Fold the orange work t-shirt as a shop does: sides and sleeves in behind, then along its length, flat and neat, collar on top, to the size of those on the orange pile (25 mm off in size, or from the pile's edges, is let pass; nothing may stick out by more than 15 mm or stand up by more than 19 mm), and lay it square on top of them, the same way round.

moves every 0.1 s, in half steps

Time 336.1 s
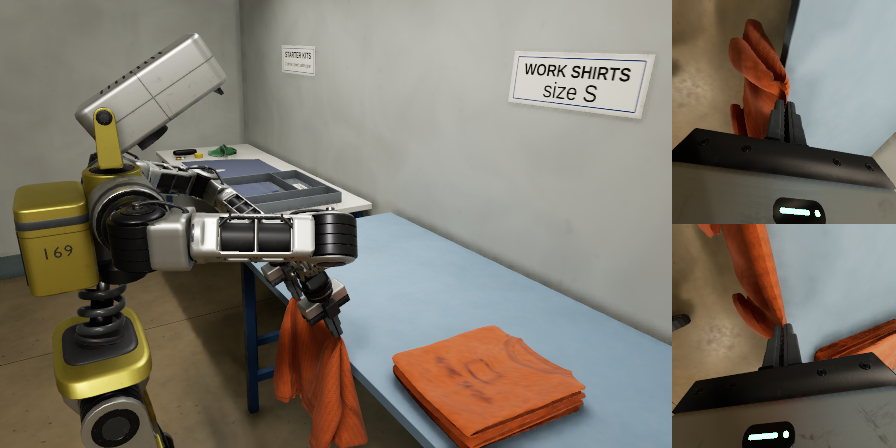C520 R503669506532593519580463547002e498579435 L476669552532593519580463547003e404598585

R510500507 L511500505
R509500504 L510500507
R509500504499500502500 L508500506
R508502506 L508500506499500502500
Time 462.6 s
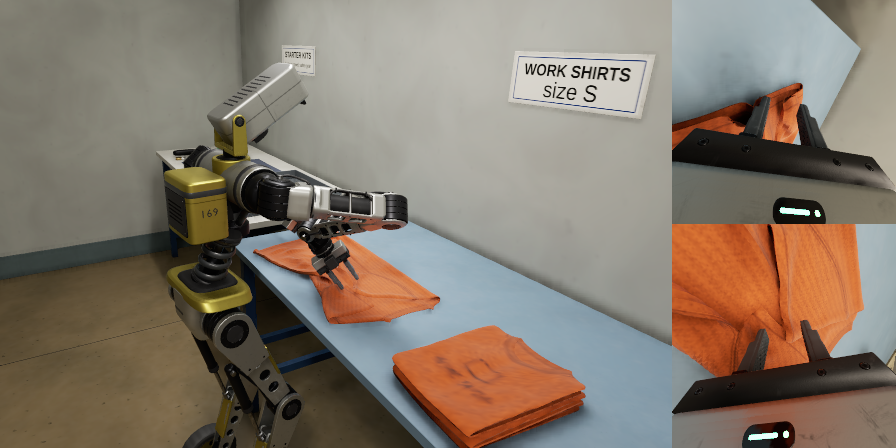C520 R513678590557582505582442507045e536605551 L481678705565565538556424533038e377620688

R486490496499500502500 L480492487498500503500
R490490496500500504500 L478492486498500503500
R497488498499496506500 L478490486496500507500
R502488497498492511500 L477488483493500512500
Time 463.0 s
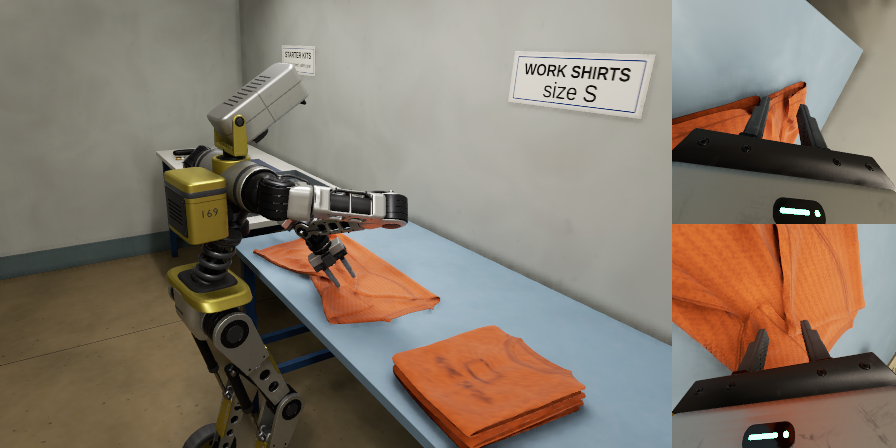C520 R510675590555583505583445508045e537604550 L476676702563568537559427535038e373617688

R506486494498492511500 L477486481492502516500
R506484490498492511500 L476484478490502515500
R508484486498492511500 L476484478490500515500
R512484484497492512500 L476484473490500515500
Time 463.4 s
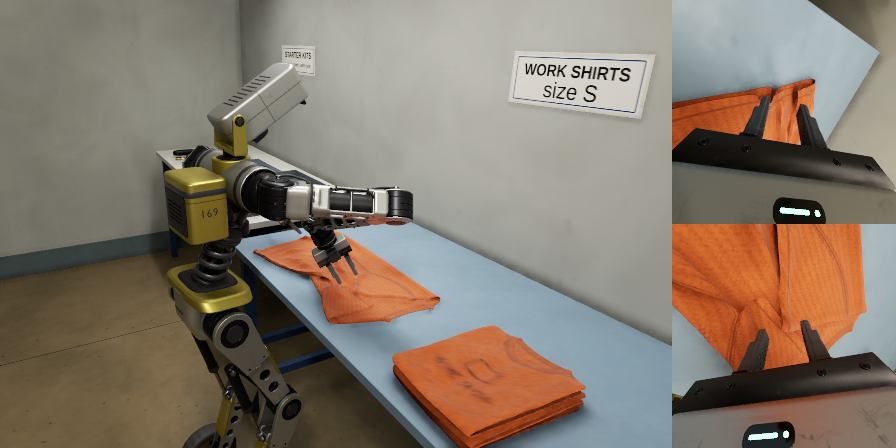C520 R512672588547588507587452514045e539599542 L471673698555577532567437539038e372612689

R513484482497492512500 L476484471492500514500
R513484482498492511500 L475484472493500515500
R513486480498492511500 L473486471492500516500
R516488479498492511500e497474441 L474488470490500515500e500494500
